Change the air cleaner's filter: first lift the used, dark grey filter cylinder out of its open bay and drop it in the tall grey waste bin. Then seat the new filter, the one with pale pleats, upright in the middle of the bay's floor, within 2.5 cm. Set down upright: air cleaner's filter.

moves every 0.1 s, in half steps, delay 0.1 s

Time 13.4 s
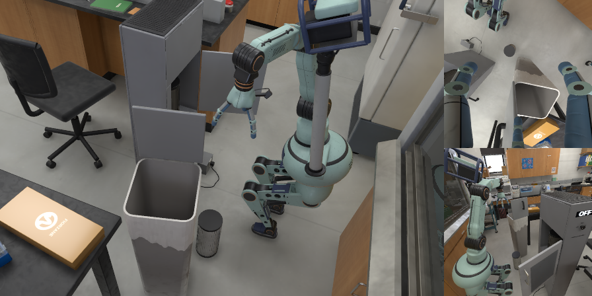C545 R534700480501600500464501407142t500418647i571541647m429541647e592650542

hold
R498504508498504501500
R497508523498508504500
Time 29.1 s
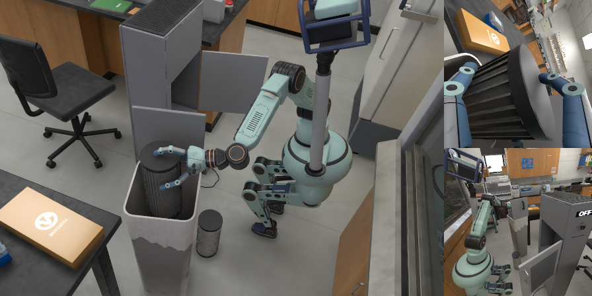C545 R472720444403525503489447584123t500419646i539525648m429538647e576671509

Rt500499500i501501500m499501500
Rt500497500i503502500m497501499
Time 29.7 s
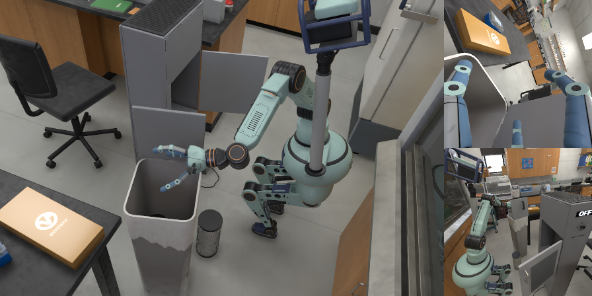C545 R472720444403525503489447584142t500408642i556534649m420544641e576671510

Rt500484487i531517482
Rt500494493
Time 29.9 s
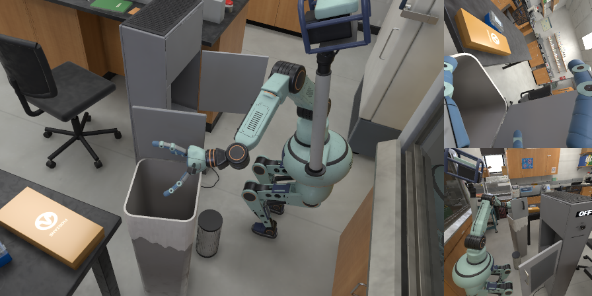C545 R472720444403525503489447584142t500393630i586550637m407553631e576671510

Rt500500499i506503495
Rt500501500
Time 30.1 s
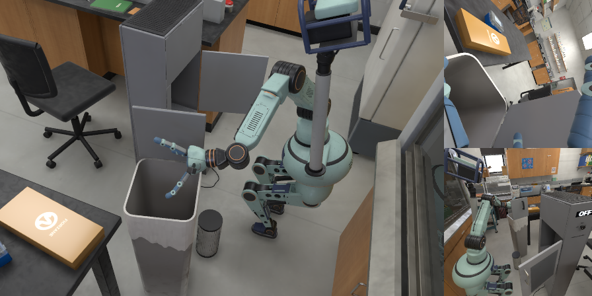C545 R472720444403525503489447584142t500390627i595555629m405554629e576671510

hold
hold
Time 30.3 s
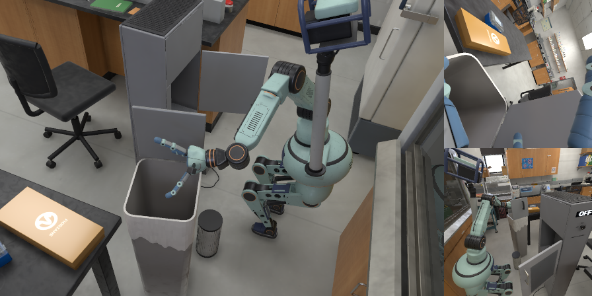C545 R472720444403525503489447584142t500391627i596555629m405554629e576671510

R508502498493498495500
R520506498487494489500
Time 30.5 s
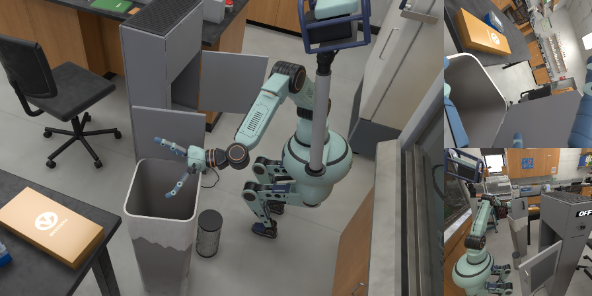C545 R473720444403526503489447584142t500391627i596555629m405554629e576671510

R538510501477488481500
R557516502466486473500
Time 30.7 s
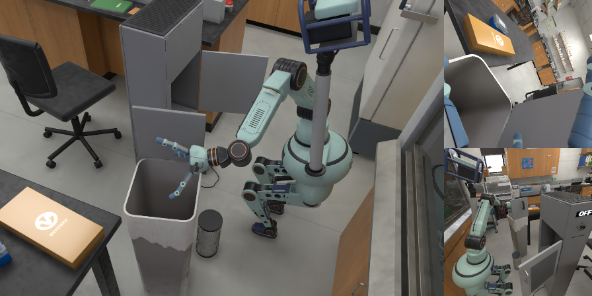C545 R476721443405531498483454587142t500391627i596555629m405554629e577669511

R577522506461484465500
R592532512463480459500
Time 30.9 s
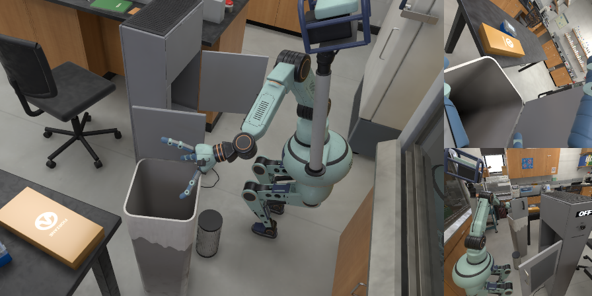C545 R483724443409540488474469591142t500391627i596555629m405554629e580664517

R602544522474478462500
R605558530487478466500
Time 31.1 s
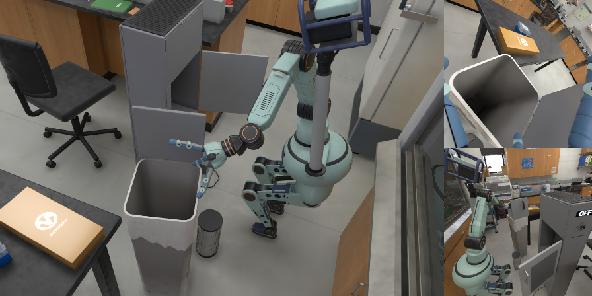C545 R494728444417550475464485592142t500391627i596555629m405554629e584658525

R600574537501478474500
R589584543513476483500
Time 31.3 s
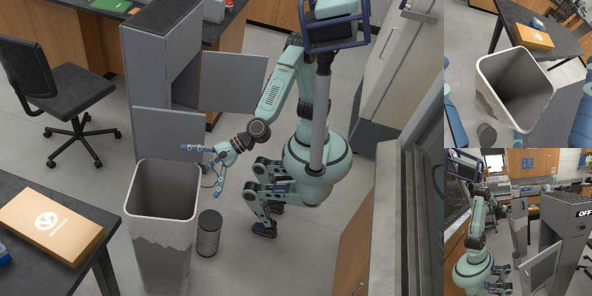C545 R506735448425558467455493589142t500391627i596555629m405554629e588654532

R578594548525476491500
R571602547532476495500
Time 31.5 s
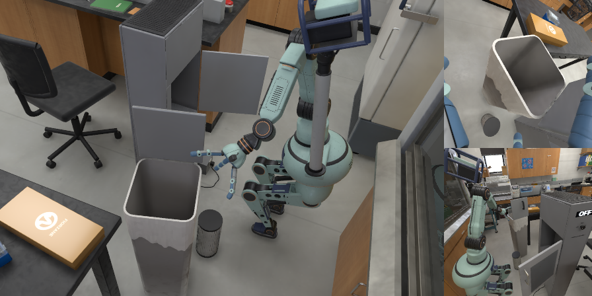C545 R516744452431563464447489584142t500391627i596555629m405554629e590652535

R564608547534478499500
R556610546535478501500
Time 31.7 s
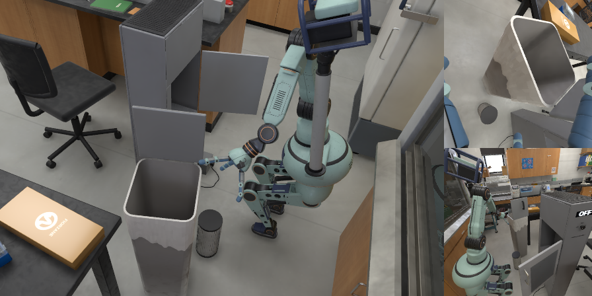C545 R523756458435568466439480577142t500391627i596555629m405554629e590652535

R549612546535480501500
R543614542533482502500
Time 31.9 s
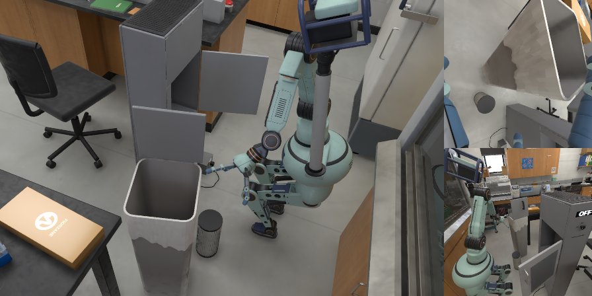C545 R529768463437572470433470568142t500391627i596555629m405554629e588654532

R538618543532484503500
R536620542532486503500
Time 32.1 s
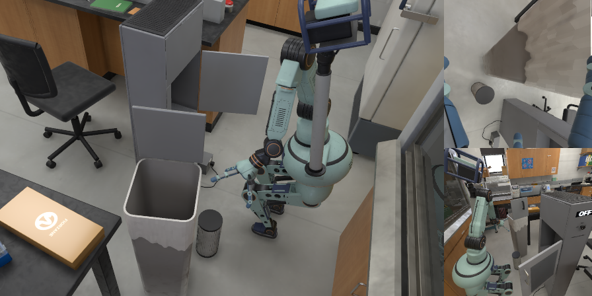C545 R534781468438574475429461559142t500391627i596555629m405554629e584657526

R531622542532490503500
R527622542530492504500
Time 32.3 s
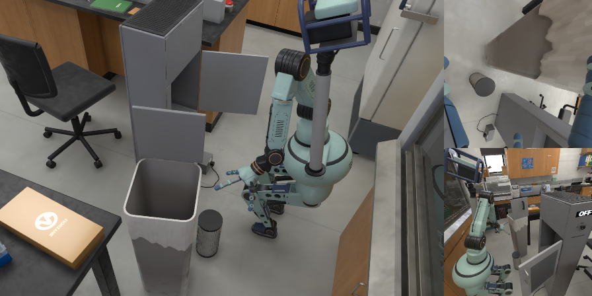C545 R538794473438576481427454551142t500391627i596555629m405554629e580663518

R522622543528492505500
R520622544525494504500
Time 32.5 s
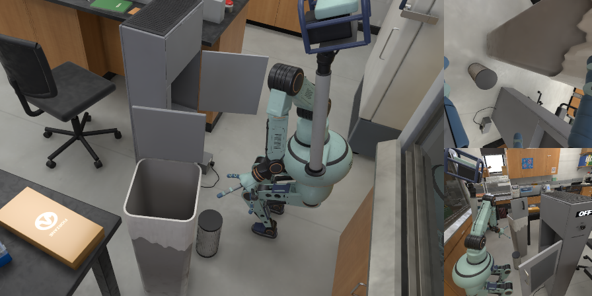C545 R540808478437577488427447543142t500391627i596555629m405554629e574673508

R519622542524494502500
R517622541523494503500
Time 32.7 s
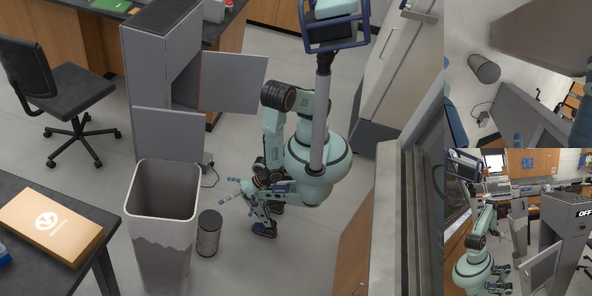C545 R543821483437577494426443536142t500391627i596555629m405554629e569685500

R515626542522494506500
R511624540520494507500
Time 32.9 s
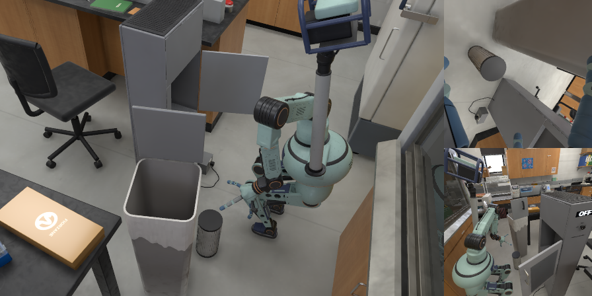C545 R544835488436577499426439529142t500391627i596555629m405554629e565699493

R507622537519494505500
R502622536517494506500
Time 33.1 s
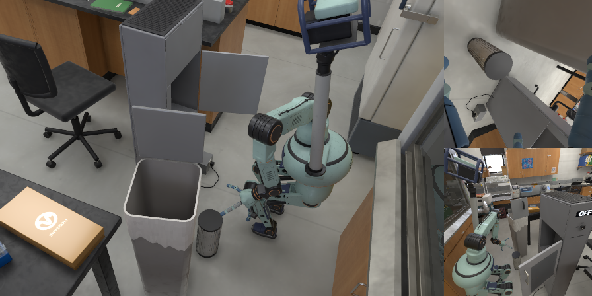C545 R545849492434575503427435522142t500391627i596555629m405554629e562715489

R497618532514494508500
R492606526511496507500
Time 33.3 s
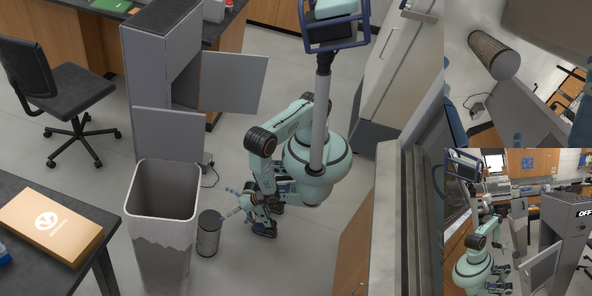C545 R545863496432573507429432516142t500391627i596555629m405554629e560731487

R489584518510496506500
R489556509506496503500
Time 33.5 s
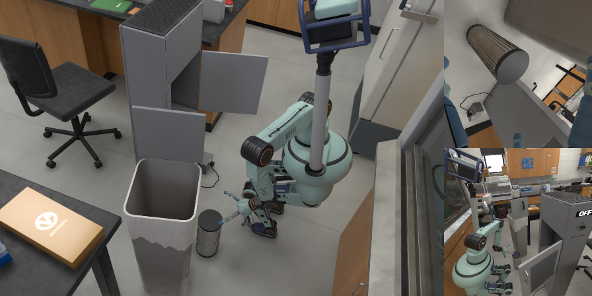C545 R544874498429570509431429512142t500391627i596555629m405554629e559746489

R493532504502498503500
R496512500
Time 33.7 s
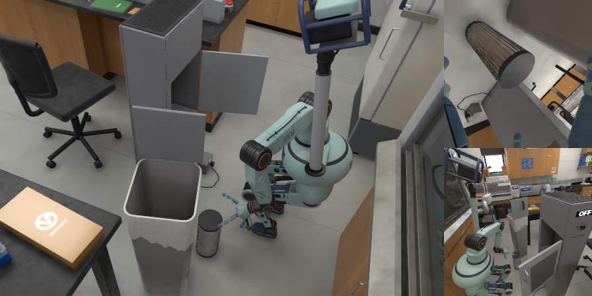C545 R543879499428569510432428509142t500391627i596555629m405554629e559753490

hold
R500500500
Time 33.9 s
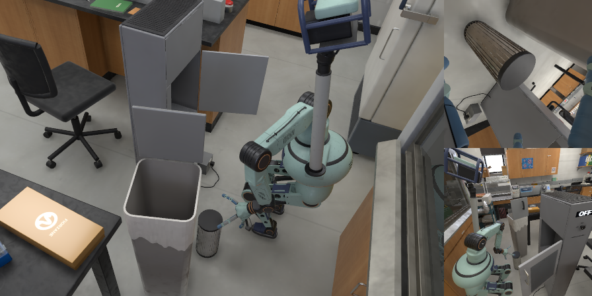C545 R543880499428569509432427509142t500391627i596555629m405554629e560755490

hold
hold
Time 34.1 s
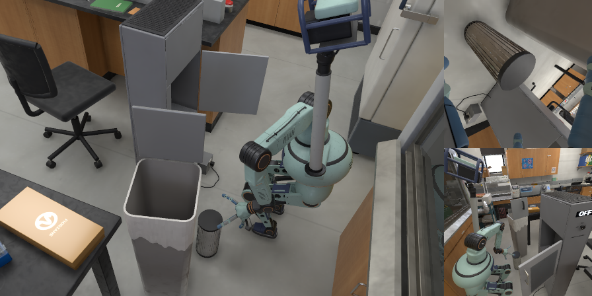C545 R543880499428569509432427510142t500391627i596555629m405554629e560755490

R497510502t500501501i499499501
R490526503t500501500m501500500
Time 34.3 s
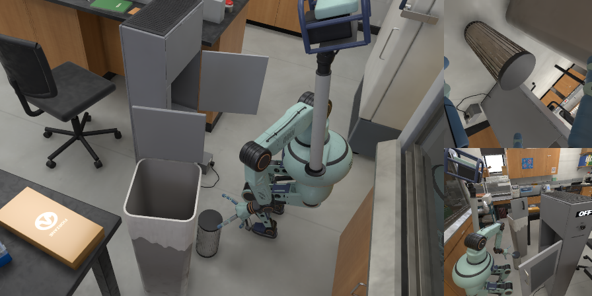C545 R543880499428569509432427510142t500391627i596555629m405554629e560755490

R482548505502500499500t500505503i494496505m506497505
R477566508t500504503i496498502m505498503
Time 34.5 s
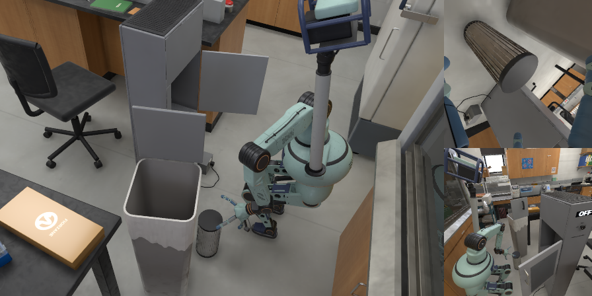C545 R541884500428569510432427509142t500392627i595555630m407554630e559757492

R474574510500502500500t500505505i497498502m504498503
R474572508t500505504i497498501m503498501
